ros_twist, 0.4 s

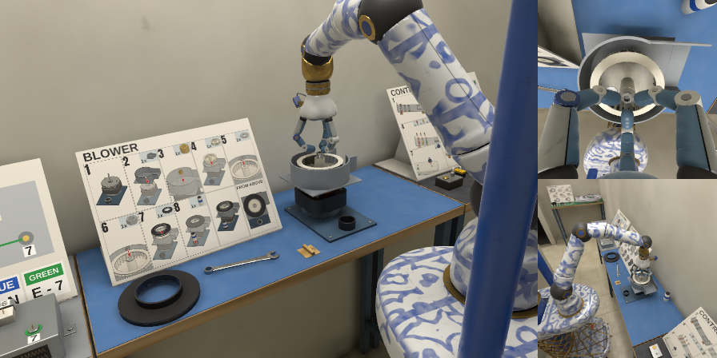R 540 94 999, -1 0 -100, -29 -96 1, 20, tips 0 -18 133, 16 9 132, -16 9 132. Base. Camera -359 518 1351, 88 -28 -39, -33 -94 -7

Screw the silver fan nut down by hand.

twist: {linear: {x: 0.000, y: 0.001, z: -0.007}, angular: {x: 0.00, y: -0.02, z: -1.67}}
gripper: {position: 0.021}
thumb: {thumb_x: 0.000, thumb_y: 0.000, thumb_z: 0.000}
index: {index_x: 0.000, index_y: 0.000, index_z: 0.000}
middle: {middle_x: 0.000, middle_y: 0.000, middle_z: 0.000}
cmd_vel: {linear: {x: 0.000, y: 0.000}, angular: {z: 0.000}}
